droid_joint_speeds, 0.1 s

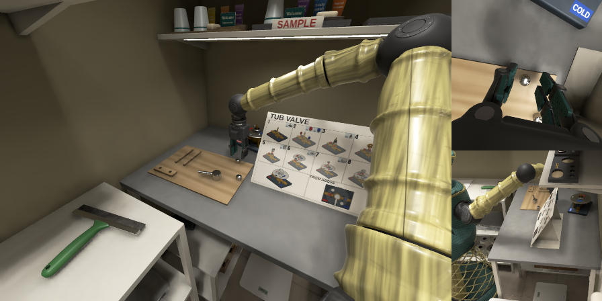R joints 152 44 14 103 124 64 87, 704 -459 62, 1 -6 -100, -90 -43 2, 46. Torso joints 463. Base. Head -30 31. Camera 128 -47 495, 74 -43 -52, -51 -86 0

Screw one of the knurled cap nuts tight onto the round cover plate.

[-0.01, 0.09, 0.04, 0.03, 0.06, -0.03, -0.05, 0.59, 0.000, 0.000, 0.000, 0.00, 0.00, 0.00]
